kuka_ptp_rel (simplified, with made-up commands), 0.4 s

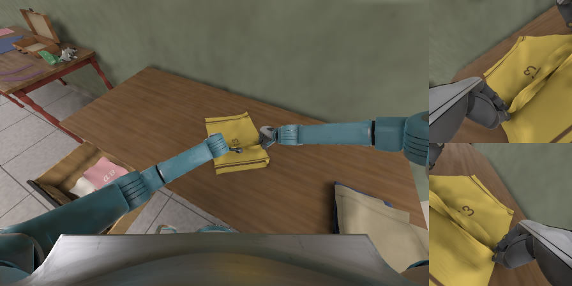R joints 83 43 -120 91 28 -34 83, 531 -234 815, 0 0 -100, 99 16 0, 0, tips 15 40 124, 22 49 125, 5 43 123. L joints 40 3 -63 80 -3 -82 71, 493 -6 815, 0 0 -100, -99 -15 0, 0, tips 16 -36 124, 21 -48 125, 5 -44 122. Torso joints 352. Base. Head 0 55. Camera 124 0 1397, 57 0 -82, 0 -100 0

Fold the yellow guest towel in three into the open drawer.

R: PTP_REL {A1 0.23, A2 0.25, A3 0.29, A4 0.98, A5 -0.22, A6 -1.28, A7 0.32}
R: GRIP(0.1)
L: PTP_REL {A1 0.11, A2 0.07, A3 0.15, A4 0.76, A5 0.12, A6 -0.73, A7 -0.21}
